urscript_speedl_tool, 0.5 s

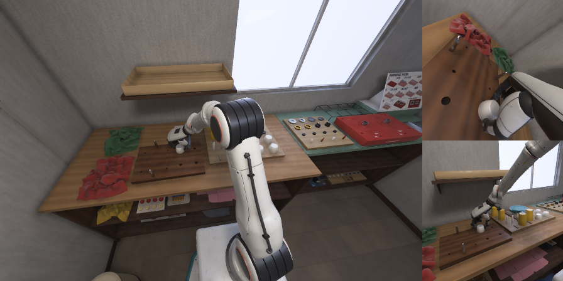R -206 686 626, 1 98 22, -98 -4 20, 30, tips 21 32 176, 22 101 178, 9 64 89, -14 61 80, -31 60 72. Base. Head -8 45. Camera 1590, 0 70 71, 100 0 0

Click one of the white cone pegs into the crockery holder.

speedl(in_tool([-0.001, 0.000, -0.010, 0.00, 0.00, 0.00]), a=5)
rq_move(196)
set_thumb([-0.005, -0.052, 0.012])
set_index([-0.006, 0.052, 0.012])
set_middle([0.000, 0.000, 0.000])
set_ring([0.000, 0.000, 0.000])
set_little([0.000, 0.000, 0.000])
set_base([0.000, 0.000, 0.000])
set_head([0.00, 0.00])
